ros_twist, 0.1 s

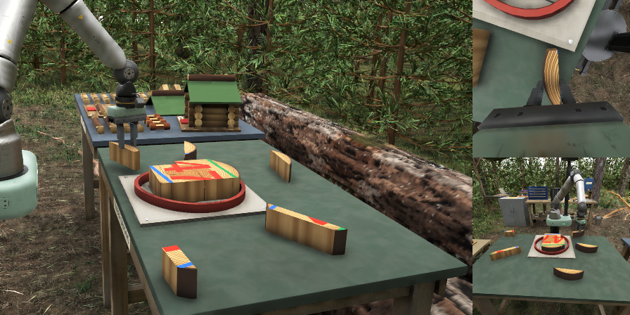R 406 244 91, 0 0 -100, -93 -38 0, 32. Base. Camera 170 -1289 497, 35 89 -28, 93 -36 4

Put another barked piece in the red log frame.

twist: {linear: {x: -0.003, y: -0.080, z: 0.177}, angular: {x: 0.02, y: -0.02, z: 0.82}}
gripper: {position: 0.022}
cmd_vel: {linear: {x: 0.000, y: 0.000}, angular: {z: 0.00}}
